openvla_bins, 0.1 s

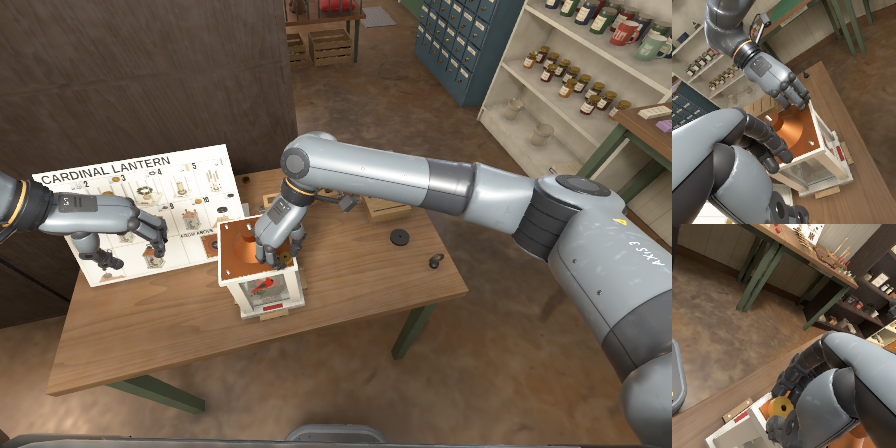R -100 66 622, 1 61 80, -78 51 -37, 16, tips 16 30 123, 25 62 124, 6 62 124, -13 40 64. L -324 49 504, 0 61 79, -87 38 -30, 45, tips 17 -16 123, 26 -77 125, 6 -77 125, -13 -40 66. Base. Head 1 53. Camera 1599, 0 -60 -80

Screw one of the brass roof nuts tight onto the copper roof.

128 128 128 128 150 159 2 128 128 128 128 128 128 128 128 128 128 128 128 128 128 128 128 128 128 118 128 128 128 128 128 128 128 128 128 128 128 128 128 128 128 128 128
